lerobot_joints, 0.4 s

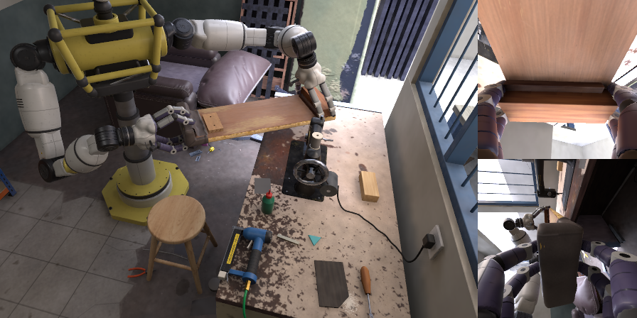R joints 26 8 -33 118 -104 64 -34, 532 186 902, 0 99 -15, 1 -15 -99, 82, tips 29 -49 234, 29 58 235, -29 58 235, -29 -52 234. L joints 55 78 -36 103 65 -113 6, 591 839 897, 6 35 -93, -99 13 -2, 202, tips 30 123 231, 29 -122 231, -29 -120 230, -29 122 229. Torso joints 484. Camera 1637 -139 1797, -64 34 -69, 44 90 3
{"right_j1.pos": 26.4, "right_j2.pos": 8.2, "right_j3.pos": -33.1, "right_j4.pos": 117.9, "right_j5.pos": -104.4, "right_j6.pos": 64.2, "right_j7.pos": -33.7, "right_grip.pos": 40, "right_thumb_x.pos": 29.3, "right_thumb_y.pos": -48.8, "right_thumb_z.pos": 234.3, "right_index_x.pos": 29.5, "right_index_y.pos": 58.3, "right_index_z.pos": 234.6, "right_middle_x.pos": -29.5, "right_middle_y.pos": 57.9, "right_middle_z.pos": 234.8, "right_ring_x.pos": -29.5, "right_ring_y.pos": -51.7, "right_ring_z.pos": 234.4, "left_j1.pos": 55.3, "left_j2.pos": 77.8, "left_j3.pos": -36.2, "left_j4.pos": 103.1, "left_j5.pos": 65.1, "left_j6.pos": -112.9, "left_j7.pos": 5.8, "left_grip.pos": 100, "left_thumb_x.pos": 29.6, "left_thumb_y.pos": 122.9, "left_thumb_z.pos": 230.5, "left_index_x.pos": 29.5, "left_index_y.pos": -122.1, "left_index_z.pos": 231.3, "left_middle_x.pos": -29.5, "left_middle_y.pos": -120.0, "left_middle_z.pos": 230.4, "left_ring_x.pos": -29.5, "left_ring_y.pos": 122.5, "left_ring_z.pos": 229.0, "t1.pos": 483.5}

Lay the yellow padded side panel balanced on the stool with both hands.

{"right_j1.pos": 27.4, "right_j2.pos": 13.0, "right_j3.pos": -26.9, "right_j4.pos": 115.3, "right_j5.pos": -91.2, "right_j6.pos": 69.0, "right_j7.pos": -40.4, "right_grip.pos": 33, "right_thumb_x.pos": 29.5, "right_thumb_y.pos": -22.2, "right_thumb_z.pos": 226.6, "right_index_x.pos": 29.5, "right_index_y.pos": 11.1, "right_index_z.pos": 222.1, "right_middle_x.pos": -29.5, "right_middle_y.pos": 10.6, "right_middle_z.pos": 222.1, "right_ring_x.pos": -29.5, "right_ring_y.pos": -9.6, "right_ring_z.pos": 222.1, "left_j1.pos": 69.0, "left_j2.pos": 78.5, "left_j3.pos": -51.6, "left_j4.pos": 110.2, "left_j5.pos": 72.4, "left_j6.pos": -115.8, "left_j7.pos": 19.7, "left_grip.pos": 100, "left_thumb_x.pos": 28.9, "left_thumb_y.pos": 93.9, "left_thumb_z.pos": 238.5, "left_index_x.pos": 29.5, "left_index_y.pos": -72.3, "left_index_z.pos": 242.3, "left_middle_x.pos": -29.5, "left_middle_y.pos": -82.1, "left_middle_z.pos": 240.4, "left_ring_x.pos": -29.5, "left_ring_y.pos": 83.6, "left_ring_z.pos": 240.3, "t1.pos": 483.6}
